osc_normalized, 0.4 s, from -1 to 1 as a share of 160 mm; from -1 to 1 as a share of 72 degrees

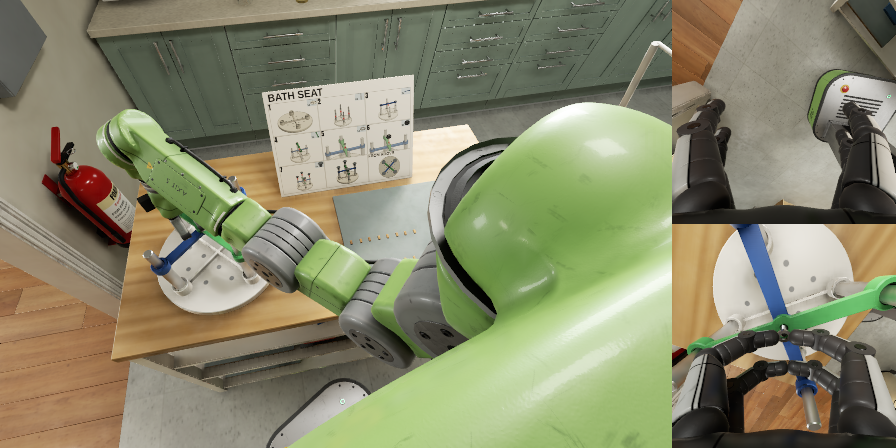R 594 -48 1015, 0 1 -100, -100 4 0, 9, tips 19 -12 131, 18 13 131, -18 10 129, -18 -3 129. L 174 461 735, 0 0 -100, 14 -99 0, 126, tips 18 74 147, 18 -74 147, -18 -74 147, -18 74 147. Base. Head -40 57. Camera 86 -44 1633, 41 -35 -84, -64 -76 0

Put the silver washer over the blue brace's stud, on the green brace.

[0.000, -0.009, -0.009, 0.000, 0.000, 0.000, 1.00, 0.000, 0.000, 0.000, 0.000, 0.000, 0.000, 0.000, 0.000, 0.000, 0.000, 0.000, 0.000, 0.000, 0.000, 0.000, 0.000, 0.000, 0.000, -1.00, 0.000, 0.000, 0.000, 0.000, 0.000, 0.000, 0.000, 0.000, 0.000, 0.000, 0.000, 0.000, 0.000, 0.000, 0.000, 0.000, 0.000]
